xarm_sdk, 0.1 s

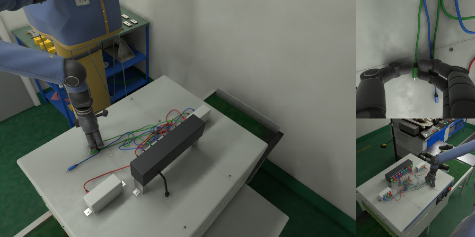R 676 -405 6, 15 -5 -99, 94 -29 16, 11, tips 0 -19 159, 15 14 160, -15 14 160. Base. Camera 1302 -660 887, -41 54 -74, 73 68 9
arm.set_servo_cartesian([675.7, -404.7, 5.8, 170.7, 0.2, 72.7])
arm.set_gripper_position(63)
arm.move_thumb(0.0, -19.4, 158.8)
arm.move_index(15.2, 14.5, 159.8)
arm.move_middle(-15.2, 14.3, 160.1)
base.move(0.0, 0.0, 0.0)

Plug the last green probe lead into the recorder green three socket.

arm.set_servo_cartesian([676.1, -404.6, 6.0, 170.7, 0.2, 72.7])
arm.set_gripper_position(18)
arm.move_thumb(0.0, -15.3, 158.7)
arm.move_index(15.2, 9.4, 159.8)
arm.move_middle(-15.2, 9.3, 160.1)
